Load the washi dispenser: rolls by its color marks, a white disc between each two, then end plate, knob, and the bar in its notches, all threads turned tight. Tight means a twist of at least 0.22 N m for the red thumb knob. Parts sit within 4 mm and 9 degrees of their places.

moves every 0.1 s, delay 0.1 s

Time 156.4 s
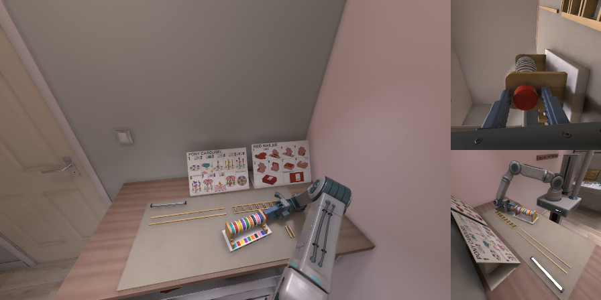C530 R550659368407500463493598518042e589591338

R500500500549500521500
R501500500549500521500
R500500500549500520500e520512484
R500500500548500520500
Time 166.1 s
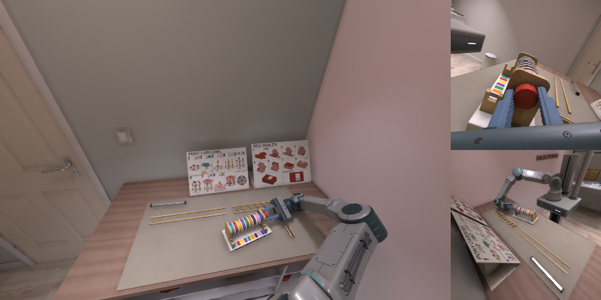C530 R550658368407500462465461585032e609605322

R499500500451500479500
R499500500451500479500e483485515
R499500500451500479500
R499500500451500479500
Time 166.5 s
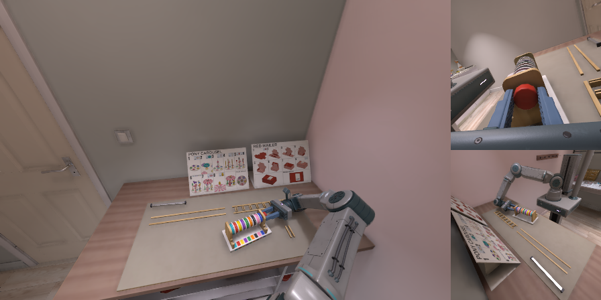C530 R550659368407500462465537586032e602597329

R499500500451500479500
R499500500451500479500e481489513
R499500499451500479500
R499500499451500479500
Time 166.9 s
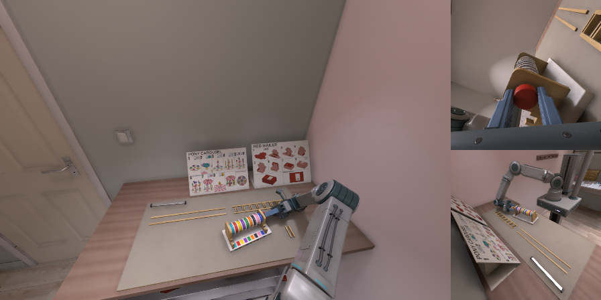C530 R550659368407500462485592537032e593592335

R499500500461500483500
R499500500478500491500
R499500500492500497500
R500500500498500499500
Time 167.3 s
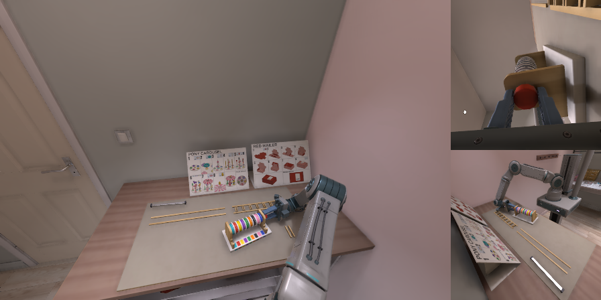C530 R550659368407500463504600491032e587590340

hold
hold
R500500500500500500510
hold
hold
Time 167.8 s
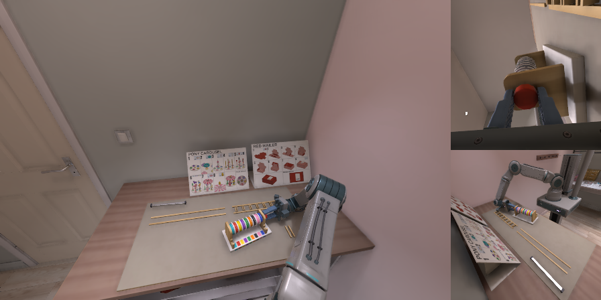C530 R550659368407500463504599490041e586590340

hold
R499500499511500505500
R499500499530500513500e514504491
R500500500544500518500
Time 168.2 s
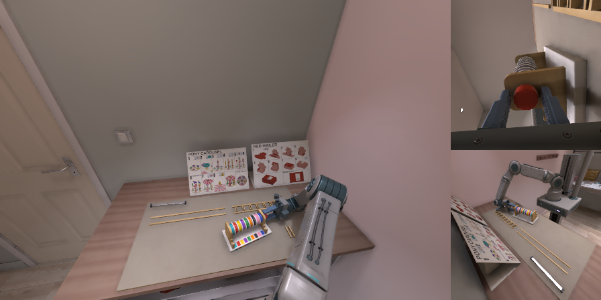C530 R550659368407500462499600501042e587590339

R501499500548500520500
R500500500549500521500e522511485
R500500500549500521500
R501500500549500521500
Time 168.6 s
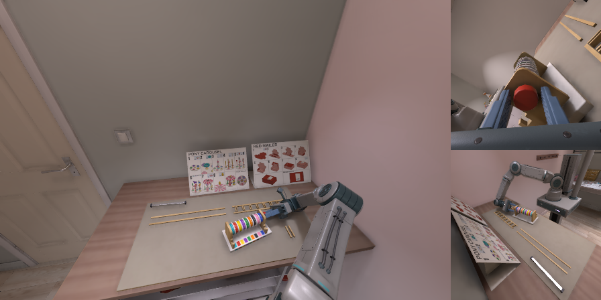C530 R550659368407500462473571565042e595593333

R500500500548500520500
R500500500548500520500e519516485
R500500500549500521500
R500500500549500521500
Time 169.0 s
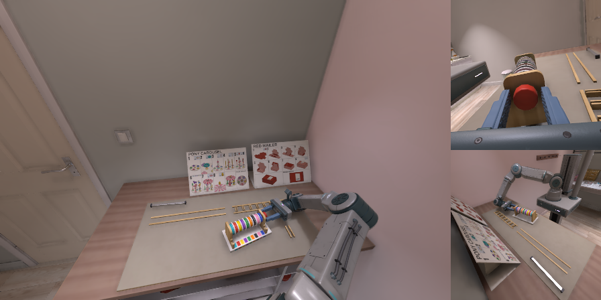C530 R550659368407500462462502593042e603598327

R500500500548500521500e517521483
R500500500548500521500
R500500500549500521500
R500500501549501520500e514526482
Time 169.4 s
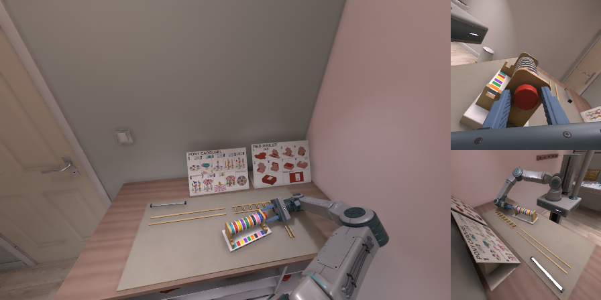C530 R550659368407500462473431567042e610607320

R500499500548501520500
R501500500539500516500
R499500500522500509500
R499500500508500504500
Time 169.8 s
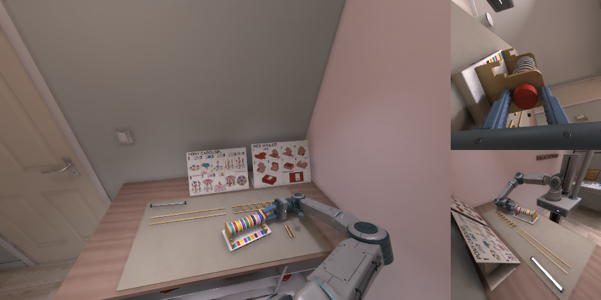C530 R550659368407500463494401513042e615617314

hold
hold
R500500500499500500489
hold
hold
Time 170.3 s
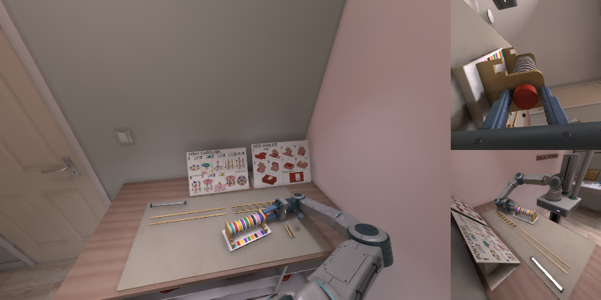C530 R550659368407500463496401510042e615619313

R500500500500500499497
R500500500497500498500
R500500500480500492500
R500500500462500484496e493479511
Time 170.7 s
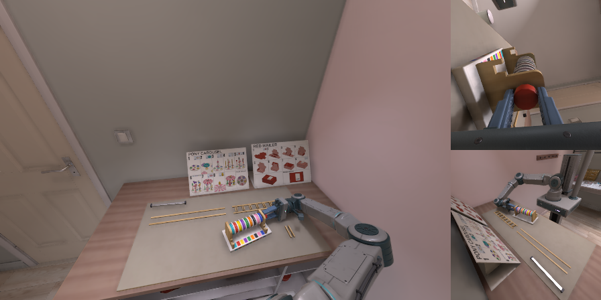C530 R550659368407500463495401512032e615618313

R500500500453500480508
R500500500452500479500
R500500500451499479500e485475517
R499500500451500480500
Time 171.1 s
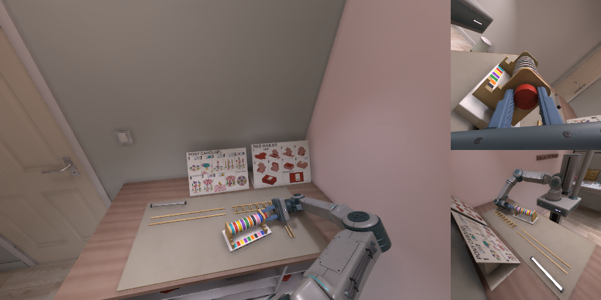C530 R550659368407500463473430566032e611608319

R499500500452500479500
R500500500452500479500e483481516
R500500500451500479500
R500500500451500480500
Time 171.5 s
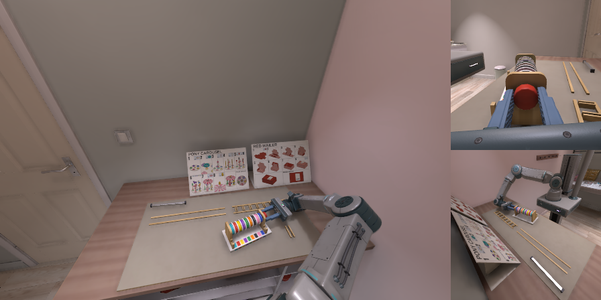C530 R550659368407500463463500593032e605599326

R500500500452499480500
R499500500452499479500e480487515
R499500500451499479500
R499500500451500479500
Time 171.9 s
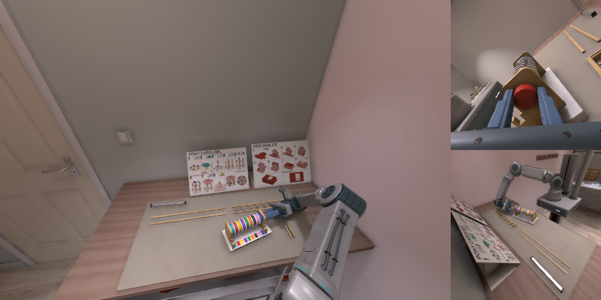C530 R550659368407500462473570566032e596593333

R500500500451500479500e481493513
R500500500454500481500
R500500500470500487500
R500500500486500494500
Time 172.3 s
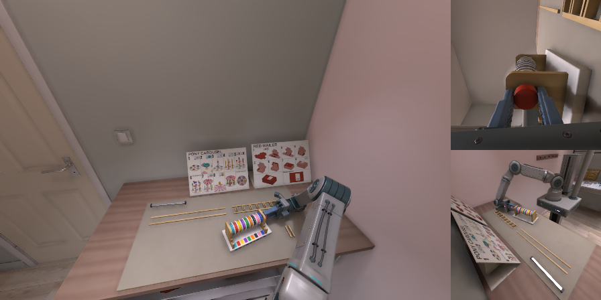C530 R550659368407500463499600503032e588590339

hold
hold
R500500500500500500510
hold
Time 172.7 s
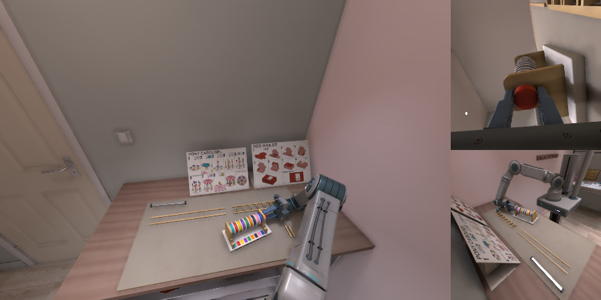C530 R550659368407500462504599490032e586589340

hold
hold
R499500500504500502500
R499500500520500509500
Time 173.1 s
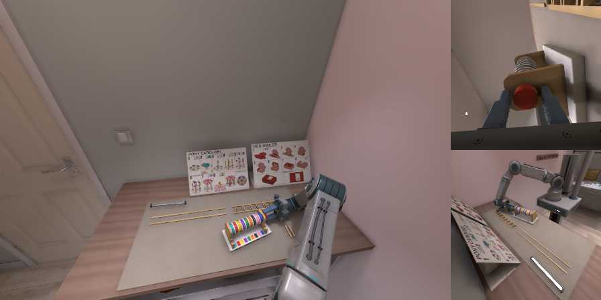C530 R550659368407500462504599490042e586589340

R500500499538500516500
R501500499547500520500e521507486
R500499500549500521500
R500500501549500521500
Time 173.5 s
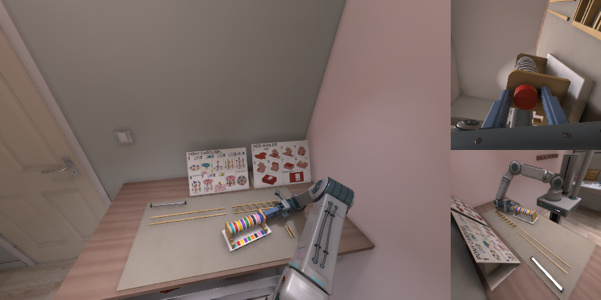C530 R549659368407500462486592535042e592591336

R500500500548500520500e521511484
R500500500548500520500
R501500500549500521500
R500500500549500521500
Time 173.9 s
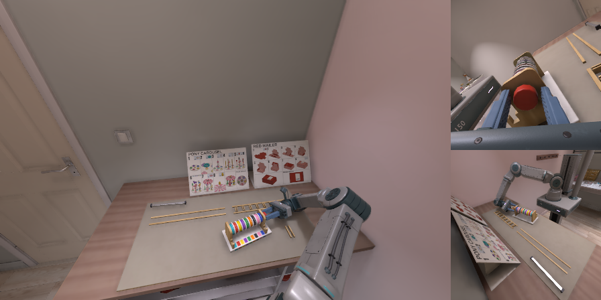C530 R549659368407500462465540585042e600596330

R500500500548500521500e519518482
R500499500548500521500
R500500500549500521500
R500500500549500521500
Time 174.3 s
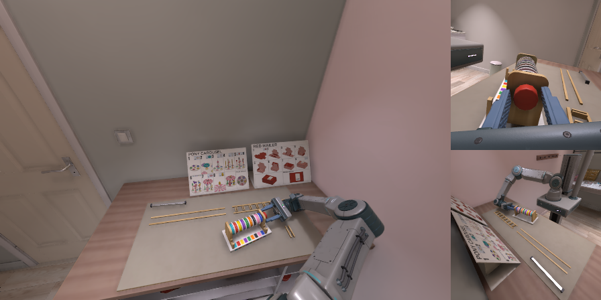C530 R549659368407500462465464586042e608603323

R500500500548501521500e515526482
R500500501548501520500
R500500500546500519500
R500500500531500513500
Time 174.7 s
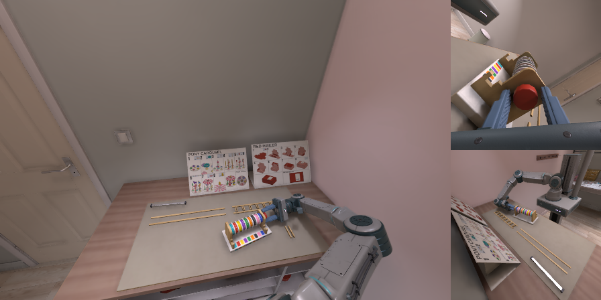C530 R549659368407500463485409538042e614614316

R500500500514500506500e503511495
hold
hold
hold
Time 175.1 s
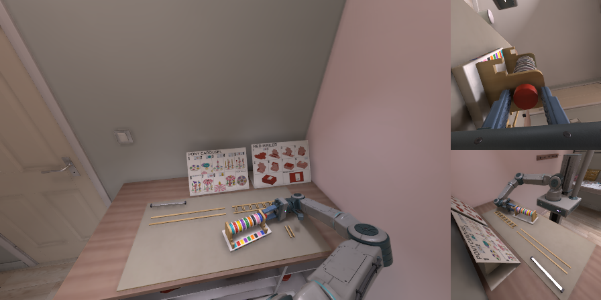C530 R550659368407500462496401510042e615619313

R500500500500500500489
hold
hold
R500499500500500500497
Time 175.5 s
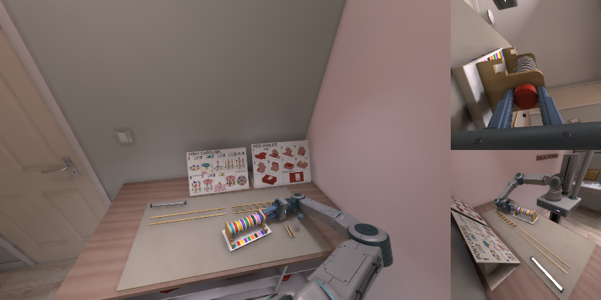C530 R550659368407500462496401510032e615619313

R500499500496500499500
R500500500480500492500
R500500500462500484496
R500500500453500480508e489474516
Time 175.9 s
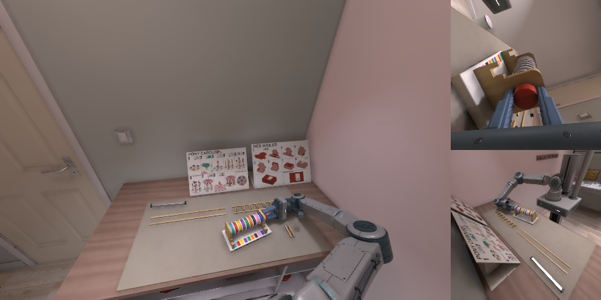C530 R550659368407500462488405529032e615617314

R500499500451500480500
R500499500451500480500
R499499500452500480500e485478516
R499499500452500479500
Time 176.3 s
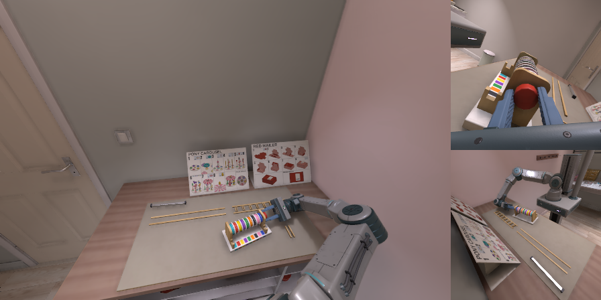C530 R550659368407500462467454582032e609605321

R499499500451500479500
R499499500451500480500e483483514
R499499500452500480500
R500499499452500479500
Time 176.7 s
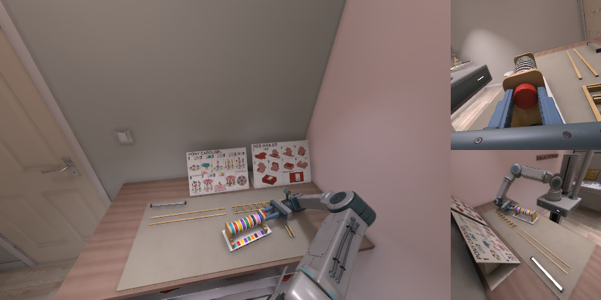C530 R550659368407500462464529589032e602597328

R499499499451500479500
R499499500451500479500e481490514
R499499500451500480500
R499499500451500480500
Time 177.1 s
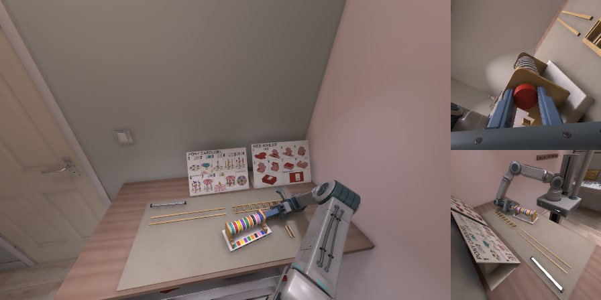C530 R550659368407500462482588544032e594592335

R499499500454500481500
R499500500470500487500
R499500499486500494500
hold
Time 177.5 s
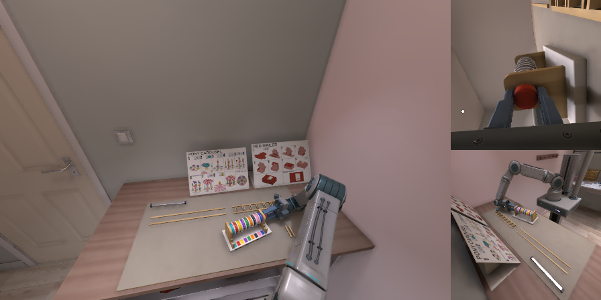C530 R550659368407500462503600492032e586589340

hold
R499500499500500500510
hold
hold
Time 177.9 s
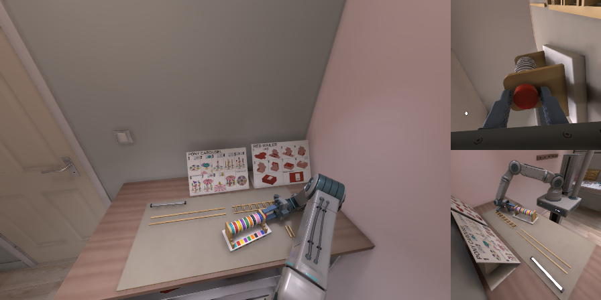C530 R549659368407500462504599490042e586589340

R500500500
R501500500504500502500
R500500500520500509500
R500500500538500516500e518506489
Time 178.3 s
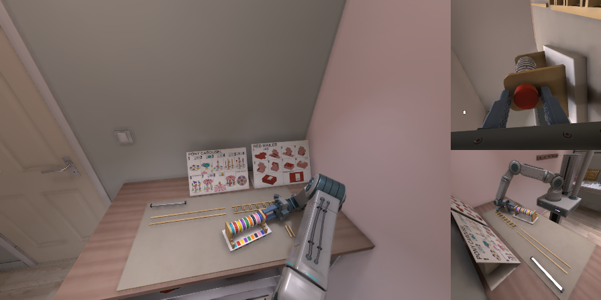C530 R549659368407500462502600495042e586589340

R500500500547500520500
R501500500549500520500
R500500500548500520500
R500500500548500521500e521511484
